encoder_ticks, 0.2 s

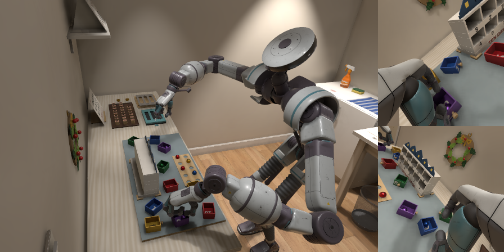R joints 96 81 -66 122 77 -46 13, 660 -330 153, 12 7 -99, 85 50 14, 18, tips 24 32 133, 25 85 135, 9 55 92. L joints 58 49 -21 112 48 -76 17, 738 315 49, 3 -1 -100, -97 25 -3, 17, tips 24 -32 133, 26 -85 136, 9 -54 91. Torso joints 385. Base. Camera 972 1013 909, -29 -81 -51, -95 31 5
3135,2971,1292,3437,2919,1522,2199,18,24,32,133,25,85,135,9,55,92,2709,2603,1811,3317,2590,1185,2241,17,24,-32,133,26,-85,136,9,-54,91,385,0,0,2048

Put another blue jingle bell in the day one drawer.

3135,2972,1291,3437,2919,1522,2199,18,24,32,133,26,85,135,9,55,93,2713,2603,1811,3319,2591,1180,2243,17,24,-32,133,26,-85,136,9,-54,92,385,0,0,2048
